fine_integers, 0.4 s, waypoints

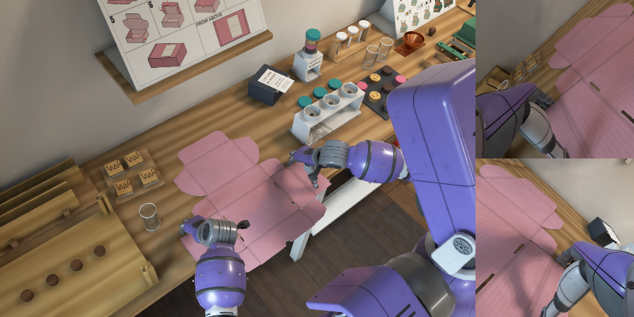R 477 -176 18, -8 -9 -99, 100 1 -8, 96, tips 15 -12 123, 21 106 124, 4 107 125, -13 107 122. L 473 224 18, -8 9 -99, -100 -1 7, 96, tips 15 12 123, 21 -106 124, 4 -107 125, -13 -107 122. Base. Camera 25 455 1121, 46 -36 -81, -60 -80 2
47695,-17557,1838,21997,22276,-1808,9600,1503,-1204,12306,2104,10618,12404,433,10740,12534,-1254,10678,12160,47280,22368,1803,-22182,22028,1825,9600,1507,1209,12305,2109,-10620,12403,382,-10743,12525,-1255,-10689,12155,0,0,0

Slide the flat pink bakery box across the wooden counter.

46473,-17391,1724,22046,22333,-1945,9600,1492,-1200,12307,2113,10562,12425,461,10422,12566,-1256,10666,12164,46015,22615,1603,-22252,22090,1989,9600,1506,1202,12308,2111,-10568,12423,484,-10439,12623,-1256,-10690,12154,9,-11,0
